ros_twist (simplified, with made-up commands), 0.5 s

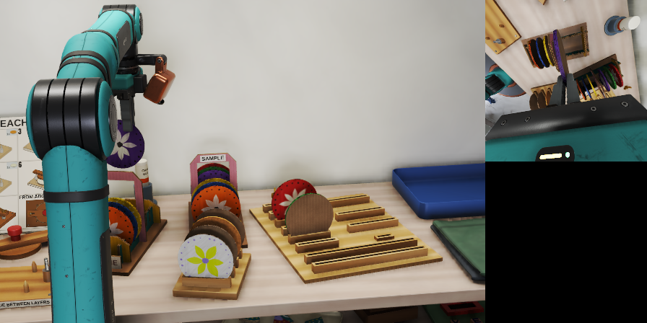R 729 -32 280, 0 0 -100, 97 -26 0, 5. Camera -861 -190 716, 95 -6 -32, -7 -100 -3

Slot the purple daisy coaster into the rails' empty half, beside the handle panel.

twist: {linear: {x: -0.001, y: -0.001, z: -0.200}, angular: {x: -0.02, y: -0.01, z: 0.00}}
gripper: {position: 0.000}
